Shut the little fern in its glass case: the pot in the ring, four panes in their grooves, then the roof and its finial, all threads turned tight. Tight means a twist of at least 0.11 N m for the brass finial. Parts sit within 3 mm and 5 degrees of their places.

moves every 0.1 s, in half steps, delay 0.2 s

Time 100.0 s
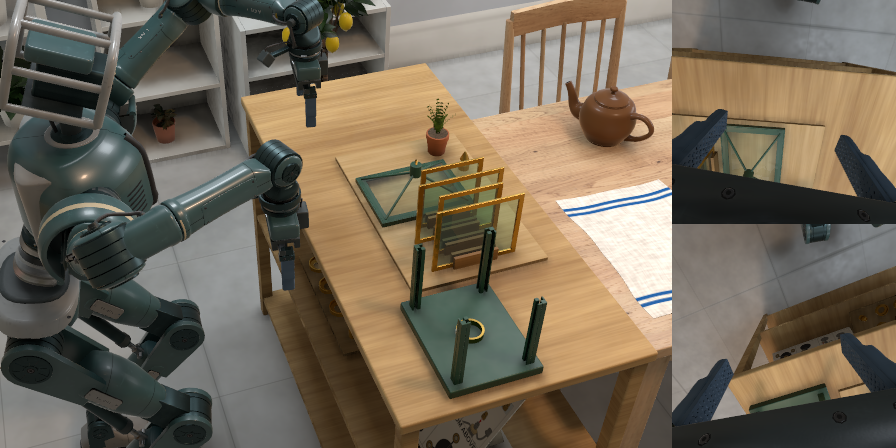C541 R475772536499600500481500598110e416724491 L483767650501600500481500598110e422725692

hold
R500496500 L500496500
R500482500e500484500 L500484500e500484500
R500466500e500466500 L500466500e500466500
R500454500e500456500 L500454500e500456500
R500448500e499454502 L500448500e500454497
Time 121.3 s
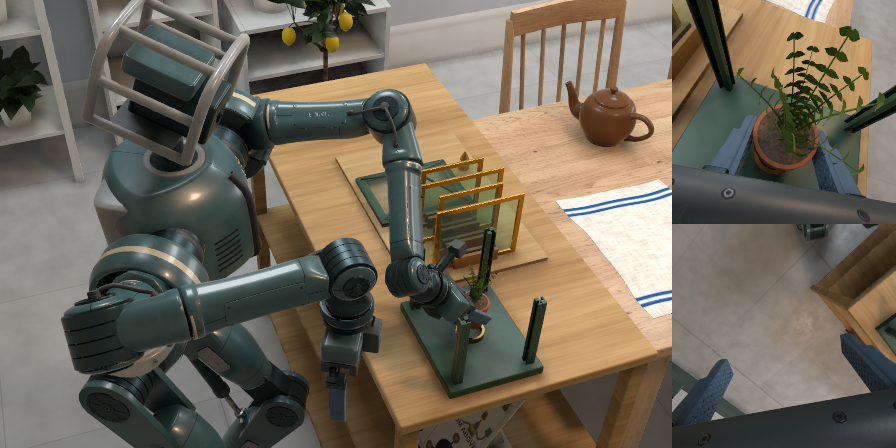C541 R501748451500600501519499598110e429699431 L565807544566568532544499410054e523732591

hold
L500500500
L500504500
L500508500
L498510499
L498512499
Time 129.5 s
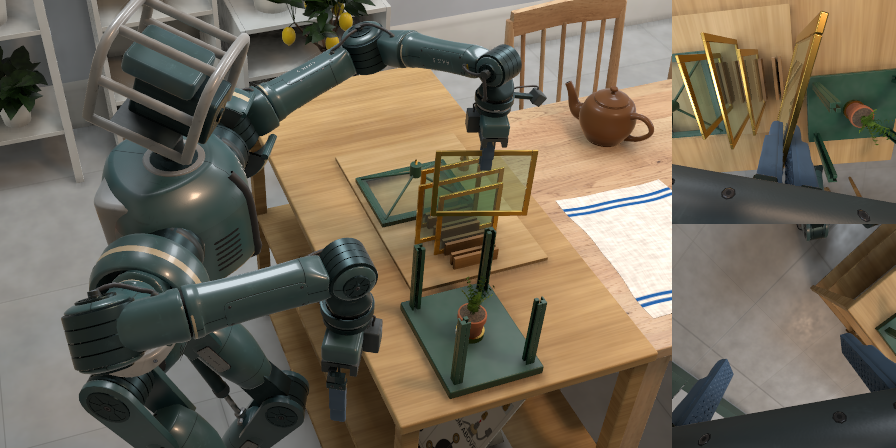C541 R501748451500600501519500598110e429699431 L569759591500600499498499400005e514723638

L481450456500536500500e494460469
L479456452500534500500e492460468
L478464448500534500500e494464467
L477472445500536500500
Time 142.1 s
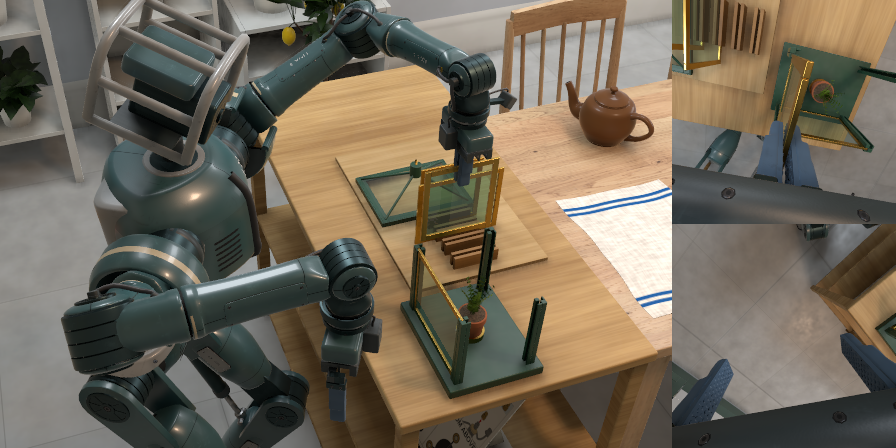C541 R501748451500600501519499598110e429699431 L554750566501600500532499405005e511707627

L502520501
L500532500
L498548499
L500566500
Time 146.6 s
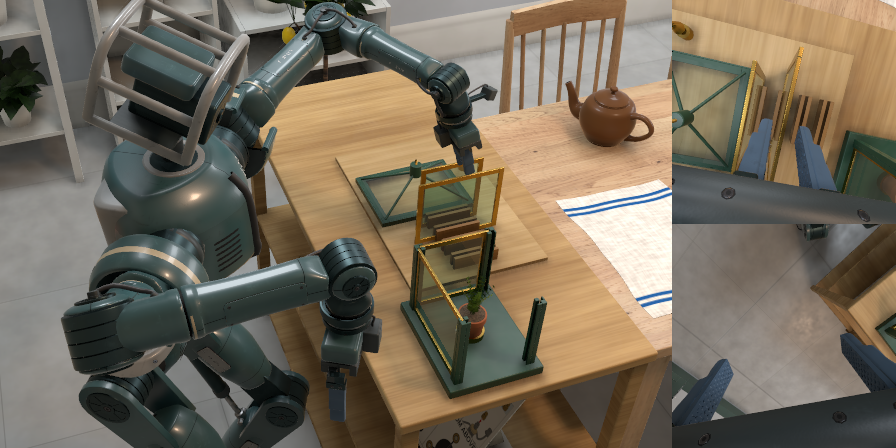C541 R501748451500600501519499598110e429700431 L565782617525596508533499405025e495727663

L500552500e507510498
L500546500500500500500e505502497
L498532499e504506498
L498516499
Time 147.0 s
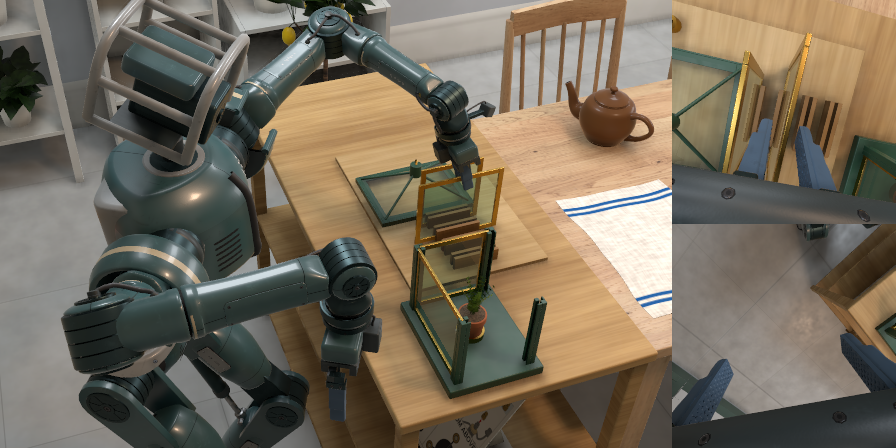C541 R501748451500600501519500598110e429699431 L566793617525596508533500406025e496729662

hold
hold
L500500500500500500475
hold
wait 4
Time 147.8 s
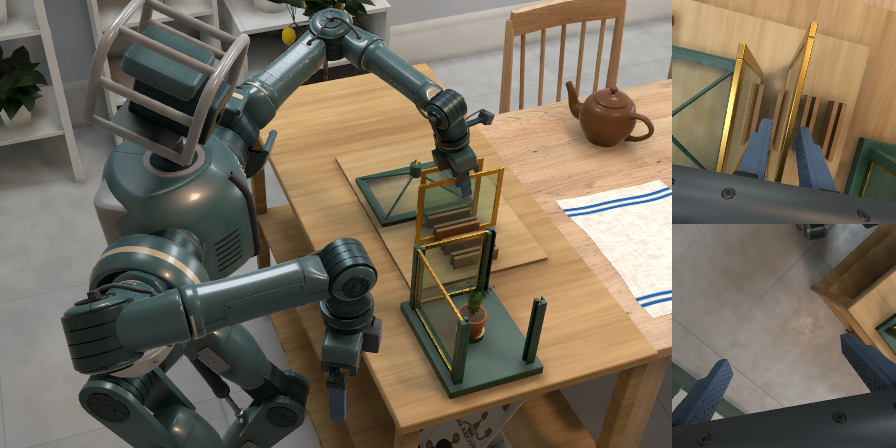C541 R501748451500600501519499598110e429700431 L565795617525596508533500405025e496730662

hold
hold
hold
hold
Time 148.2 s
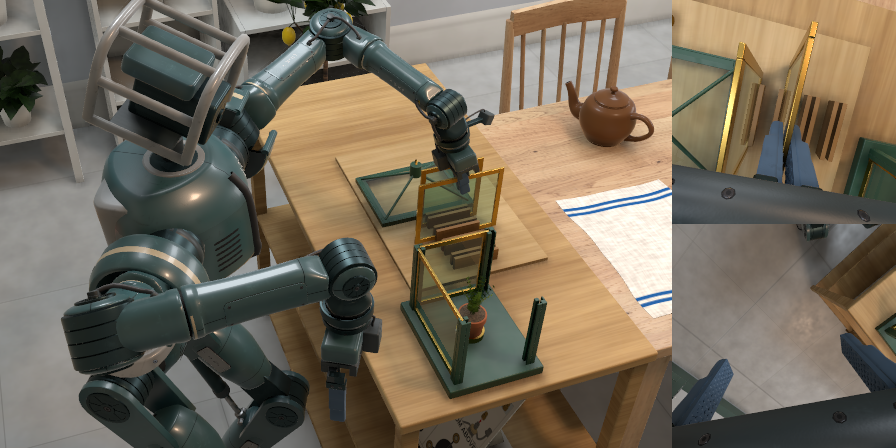C541 R501748451500600501519499598110e429700431 L565795617525596508533500405005e496730662

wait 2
L500484500
L500464500
L501442498
L501426498500502500500
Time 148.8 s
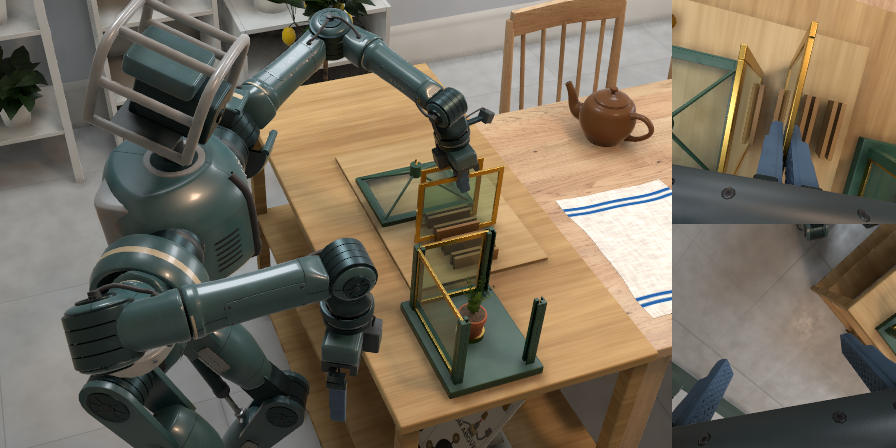C541 R501748451500600501519500598110e429700431 L565793617525597508533500405005e496730662

L503414493500512500500
L504410483500522500500
L506420474500528500500e505470484
L508436468501532498500e507470482
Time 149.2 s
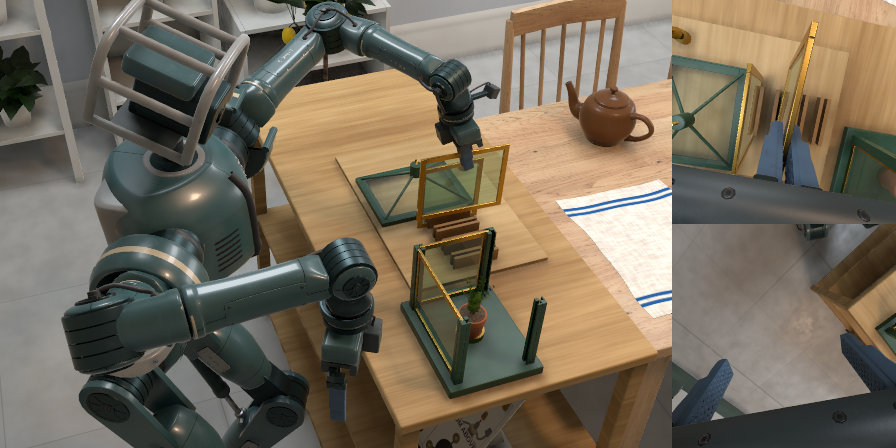C541 R501748451500600501519500598110e429700431 L566774616525597506524500403005e495725661

L510446462501536498500e511476480
L511450458500536500500e513480477
L511454455500536500500e516480474
L512458450500536500500e518482471
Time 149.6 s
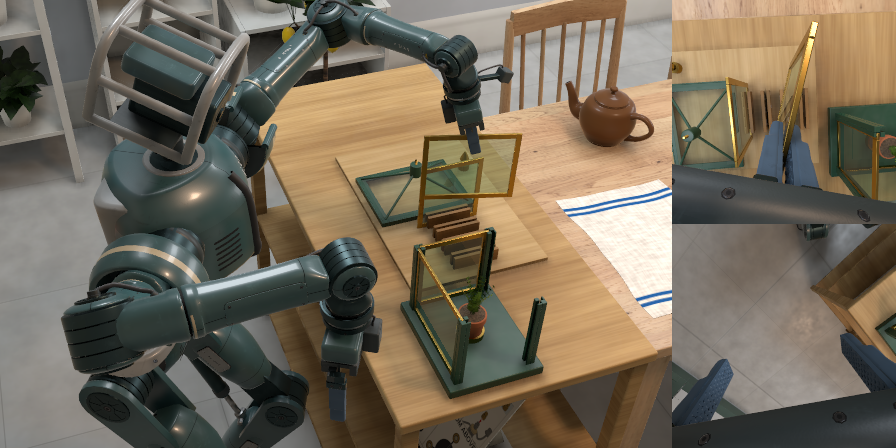C541 R501748451500600501519500598110e429699431 L568763609526597501501500400005e497720658

L512462448500536500500e522484466
L511466445500536500500e521484465
L513468443498536499500e520482462
L513470443498536499500
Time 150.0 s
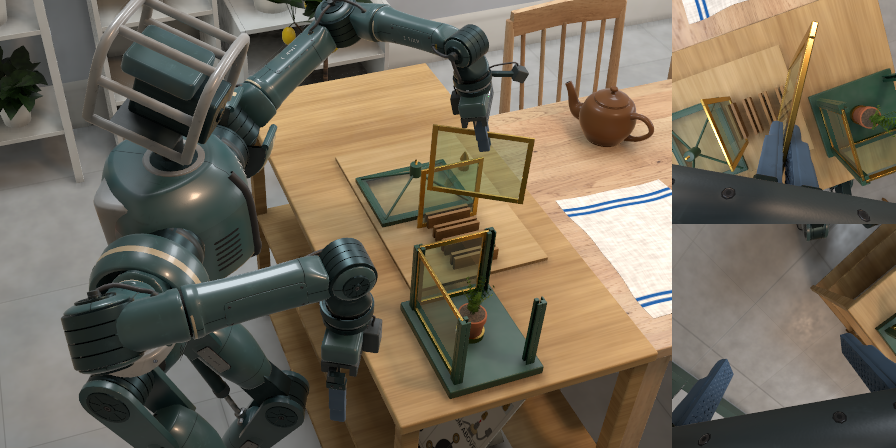C541 R501748451500600501519500598110e429699431 L570753596525597493470500405005e502715650

L512472440500536500500
L512474440500534500500
L512478440500534500500
L512480440498536499500
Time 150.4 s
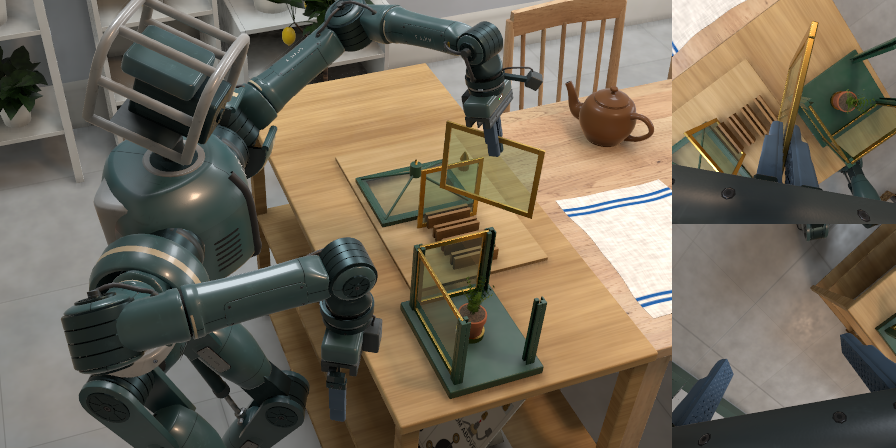C541 R501748451500600501519500598110e429699431 L573747583521597486445500416005e508712640

L514480439498536499500
L514480439500536500500
L511484439500536500500
L512486438498536499500
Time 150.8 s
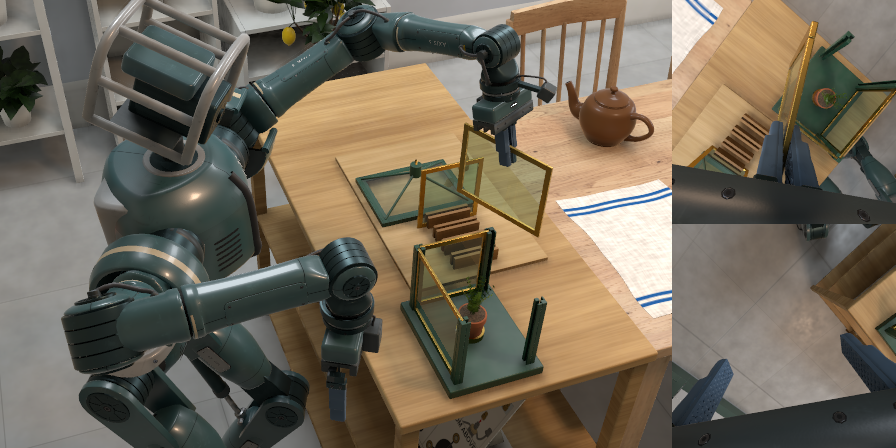C541 R501748451500600501519500598110e429699431 L576743569517597480424500435005e513712628

L512490438498536499500
L513496436501534498500
L514508439501528498500
L511520445500522500500
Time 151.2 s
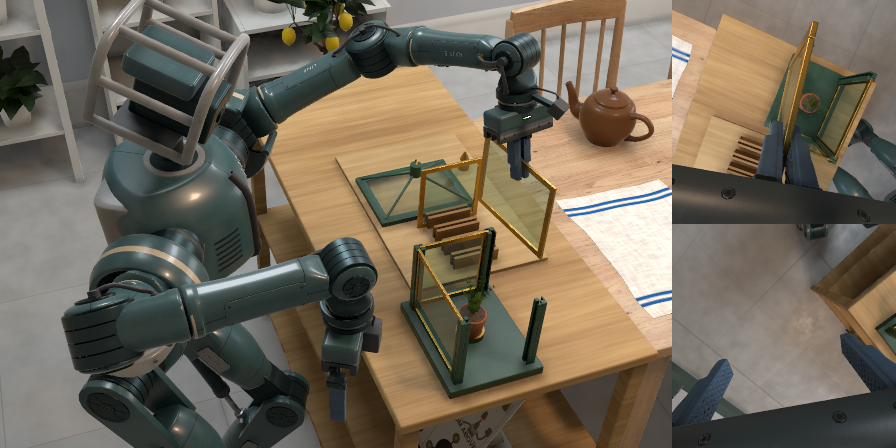C541 R501748451500600501519500598110e429699431 L578741557512596476411500455005e516712617

L508526465500512500500
L503524484500504500500
L500514497
hold
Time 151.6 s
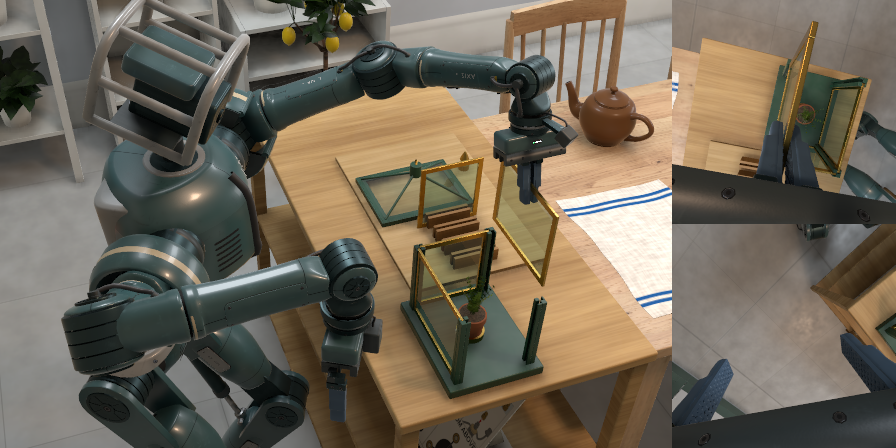C541 R501748450500600501519500598110e429699431 L581747547508597475405500468005e519716604

L500498500
hold
L500500500
L500510500
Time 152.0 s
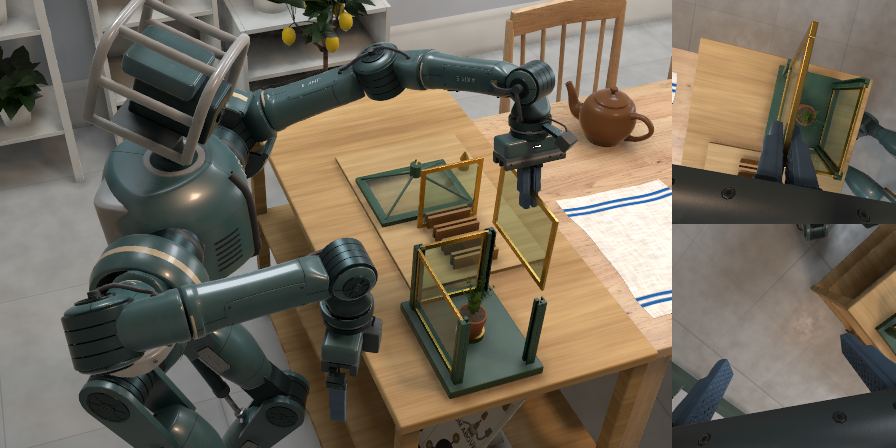C541 R501748450500600501519499598110e429699431 L581747547508597475405500467005e519716604

L498518499498500499500
L498522499
L499520502
L499518502
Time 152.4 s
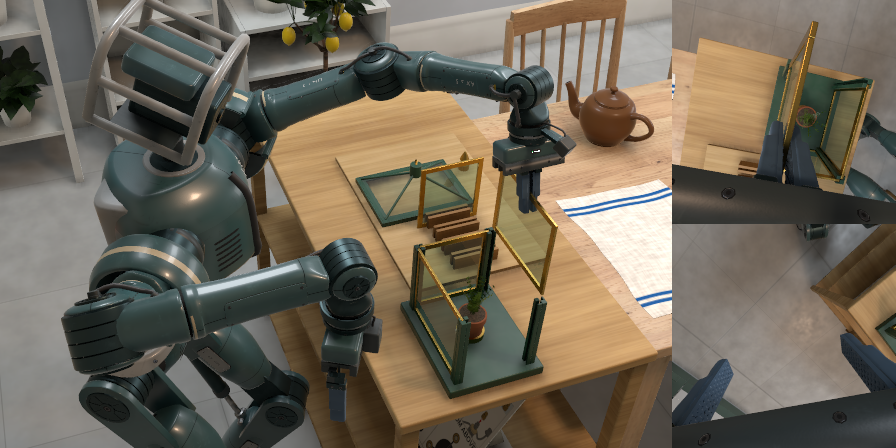C541 R501748451500600501519499598110e429699431 L581751547509596475405500468005e520718607

L500518500
L500530500
L500548500
L500566500e506520518
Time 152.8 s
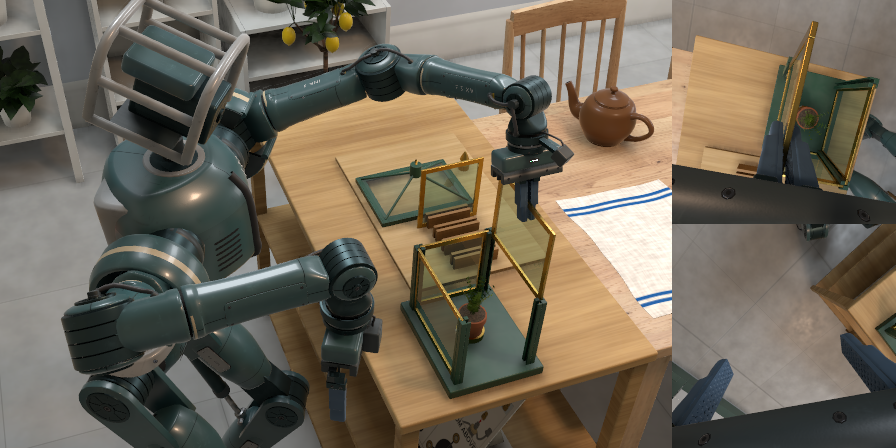C541 R501748450500600501519499598110e429699431 L581756547509596475405500467005e521720609

L500576500
L499582502
L499582502
L499576502
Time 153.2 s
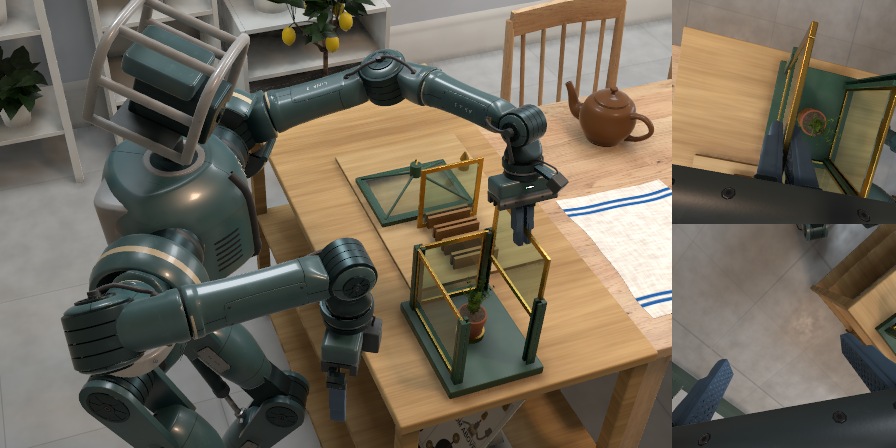C541 R501748450500600501519499598110e429699431 L581773547509596475405500467005e522726613

L500570500
L498552499
L498534499
L500520500
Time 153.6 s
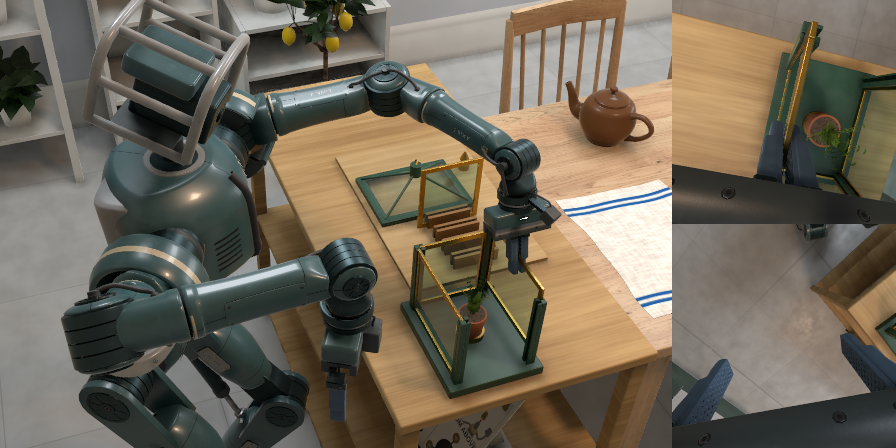C541 R501748451500600501519499598110e429699431 L581789547509596475405500467005e524733615

L499516502
L499508502
L500502500500500500520
hold
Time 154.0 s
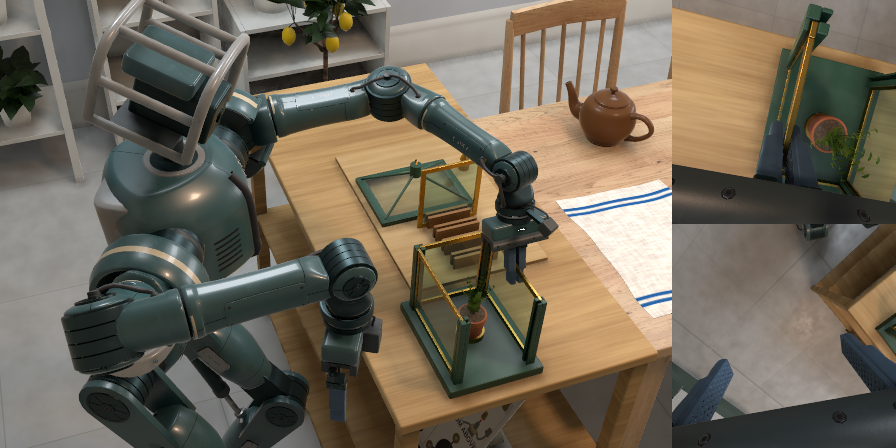C541 R501748451500600501519499598110e429699431 L581792547509596475405500467005e524735615

hold
hold
hold
hold
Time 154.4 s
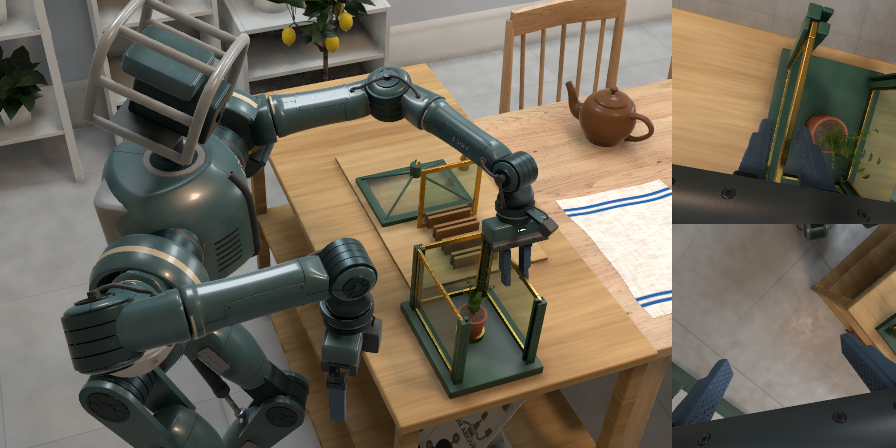C541 R501748451500600501519499598110e429699431 L581792547509596475405500467025e524735615

L500484500
L502464501
L502444501
L498434506
L493438525500492500500
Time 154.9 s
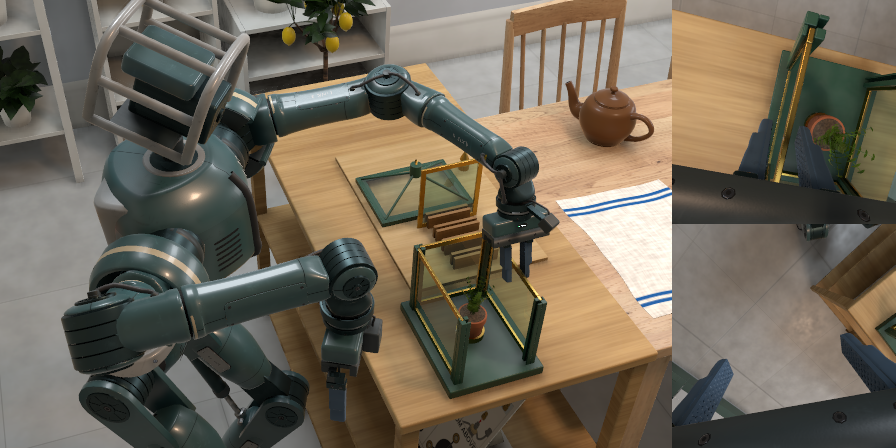C541 R501748451500600501519499598110e429699431 L581787547509596475405500467025e523732615

L489450548498482499500
L488468560497472497500
L488482560494466498500e474476567
L487490557494464498500e472480563
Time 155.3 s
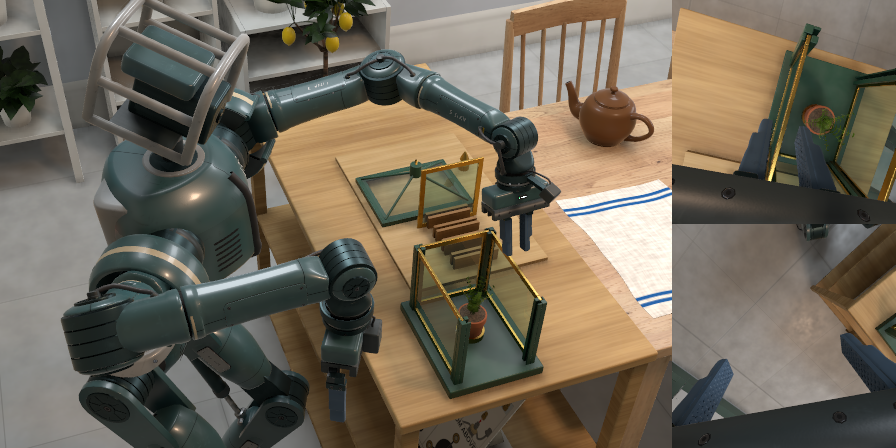C541 R501748450500600501519499598110e429699431 L580776552511596475408500461025e521727620

L487492557494464498500e474492561
L489494558495464496500e472494557
L489496558497464497500
L488498560497464497500
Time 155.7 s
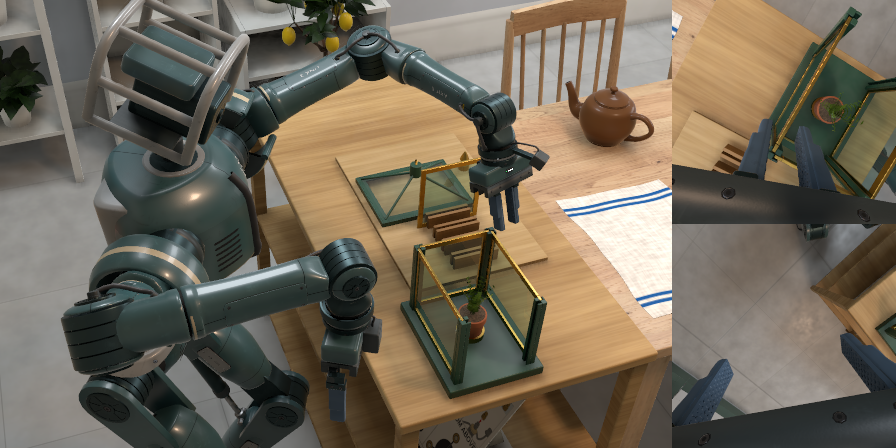C541 R501748450500600501519499598110e429699431 L577773567521594475424500435025e514723638

L488498560497464495500
L488500560497464495500
L488500560498464496500
L491500559498464496500
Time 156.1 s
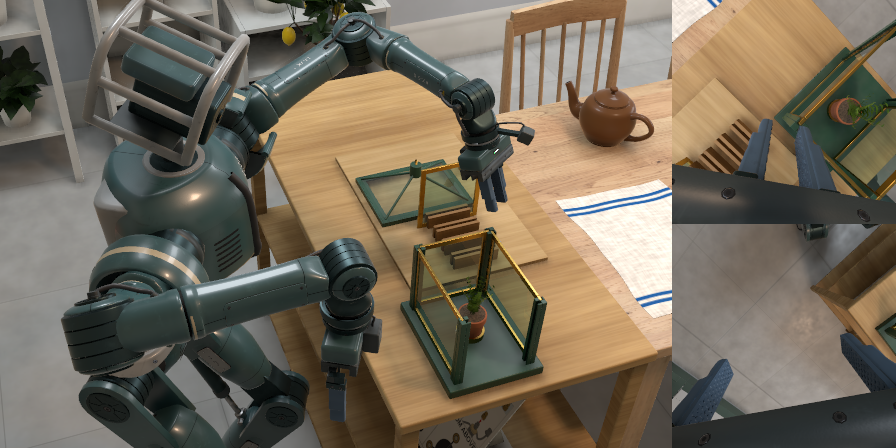C541 R501748451500600501519499598110e429700431 L574772580531593479444500417025e506723649

L489502561498464496500
L488502560498464496500
L488502560499464494500
L488502560499464494500
